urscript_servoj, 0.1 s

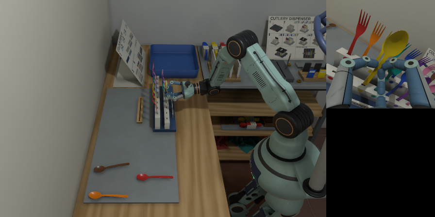R joints 52 46 112 -61 -77 107, 505 -336 1018, 99 11 -13, 11 -99 3, 7, tips 0 -14 132, 8 6 131, -8 6 131. Torso joints 303. Base. Camera 523 910 1973, -1 -76 -65, -100 -1 2
servoj([0.9104, 0.8015, 1.9561, -1.0592, -1.3498, 1.8672])
rq_move(243)
set_thumb([0.000, -0.014, 0.132])
set_index([0.008, 0.006, 0.131])
set_middle([-0.008, 0.006, 0.131])
set_torso([0.303])
set_base([0.000, 0.000, 0.0000])

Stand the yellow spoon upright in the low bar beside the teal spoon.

servoj([0.9100, 0.8038, 1.9552, -1.0587, -1.3498, 1.8653])
rq_move(255)
set_thumb([0.000, -0.009, 0.130])
set_index([0.005, 0.003, 0.128])
set_middle([-0.005, 0.003, 0.128])
